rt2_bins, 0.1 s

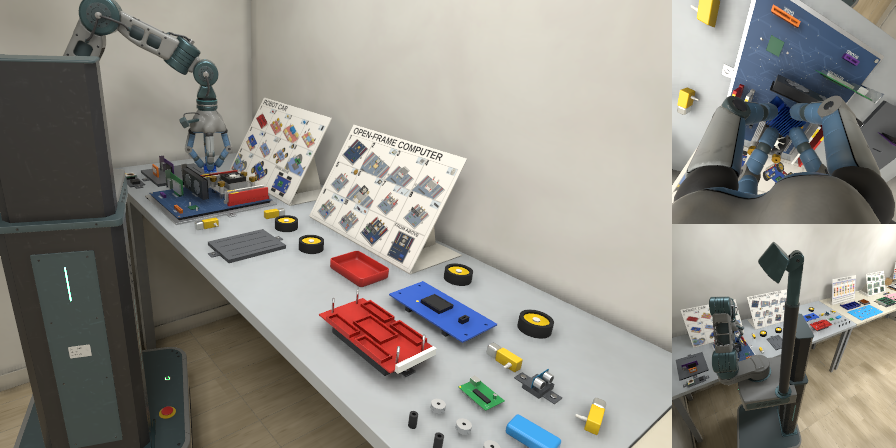R 203 -338 131, 0 1 -100, 100 1 0, 29, tips 0 -24 157, 24 0 157, 0 24 157, -24 0 157. Base. Camera -1299 -255 558, 88 -29 -39, -29 -95 5

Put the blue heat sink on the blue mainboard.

0 128 128 128 128 128 128 232 128 128 128 128 128 128 128 128 128 128 128 128 116 128 133
